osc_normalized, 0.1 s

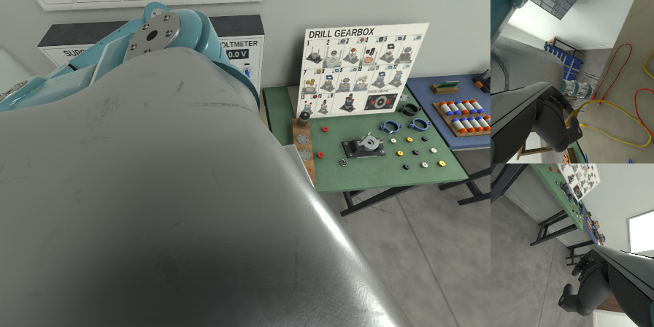R 376 -371 163, 30 -26 -92, 66 75 0, 11, tips 18 28 106, 17 66 108, 6 43 74. L 13 426 191, 37 -14 -92, 35 94 0, 1, tips 17 -36 106, 19 -58 108, 6 -45 62. Base. Head 75 63. Camera 55 61 602, 12 44 -89, 96 -27 0

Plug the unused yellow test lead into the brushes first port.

[0.000, 0.000, 0.000, 0.000, 0.000, 0.000, 0.76, 0.000, 0.000, 0.000, 0.000, 0.000, 0.000, 0.000, 0.000, 0.000, -0.050, 0.065, 0.002, 0.006, -0.003, 0.197, 1.00, 0.000, 0.000, 0.000, 0.000, 0.000, 0.000, 0.000, 0.000, 0.000, 0.000, 0.000, 0.000, 0.000, 0.000]
